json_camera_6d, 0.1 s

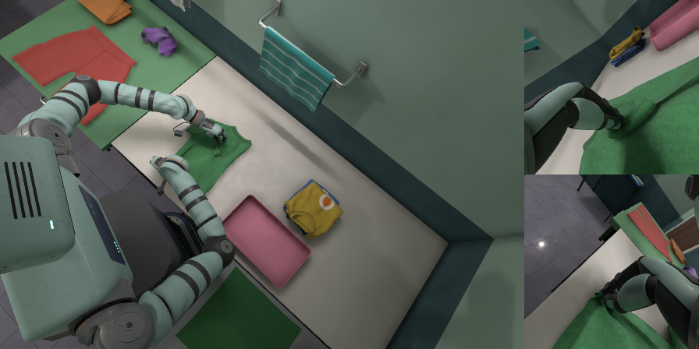R -368 -15 1049, -10 31 95, -75 -65 13, 0, tips 11 33 104, 18 41 105, 3 42 105. L -160 -125 1090, 21 49 85, -94 -12 31, 0, tips 10 -37 105, 18 -40 105, 3 -41 107. Base. Camera 1037, 10 -31 -95
{"right": {"position": [-0.368, -0.015, 1.049], "rotation": [-0.652, 0.700, -0.291, -0.752, -0.645, 0.133], "gripper": 0.000, "thumb": [0.011, 0.033, 0.104], "index": [0.018, 0.041, 0.105], "middle": [0.003, 0.042, 0.105]}, "left": {"position": [-0.160, -0.125, 1.090], "rotation": [-0.254, 0.862, -0.439, -0.944, -0.122, 0.306], "gripper": 0.000, "thumb": [0.010, -0.037, 0.105], "index": [0.018, -0.040, 0.105], "middle": [0.003, -0.041, 0.107]}, "base": [0.000, 0.000, 0.000]}

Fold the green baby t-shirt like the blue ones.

{"right": {"position": [-0.368, -0.014, 1.051], "rotation": [-0.652, 0.700, -0.292, -0.752, -0.645, 0.133], "gripper": 0.000, "thumb": [0.018, 0.069, 0.082], "index": [0.014, 0.017, 0.090], "middle": [0.004, 0.030, 0.097]}, "left": {"position": [-0.157, -0.122, 1.090], "rotation": [-0.260, 0.860, -0.440, -0.943, -0.128, 0.308], "gripper": 0.000, "thumb": [0.018, -0.076, 0.081], "index": [0.014, -0.016, 0.090], "middle": [0.005, -0.025, 0.097]}, "base": [0.000, 0.000, 0.000]}
